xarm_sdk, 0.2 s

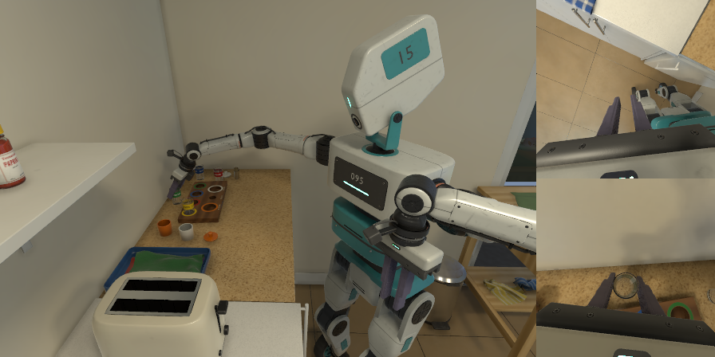R 542 -736 53, 37 -38 -85, -71 -70 0, 48. L 289 269 198, 0 0 -100, -1 -100 0, 24. Base. Camera 741 542 729, -43 -78 -45, -87 49 -3
right.set_servo_cartesian([541.7, -736.1, 52.6, 179.9, -31.8, -45.2])
right.set_gripper_position(316)
left.set_servo_cartesian([289.3, 269.2, 197.6, -179.9, 0.0, -0.4])
left.set_gripper_position(159)
base.move(0.0, 0.0, 0.0)

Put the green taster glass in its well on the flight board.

right.set_servo_cartesian([541.4, -736.5, 65.1, 179.9, -31.9, -45.3])
right.set_gripper_position(291)
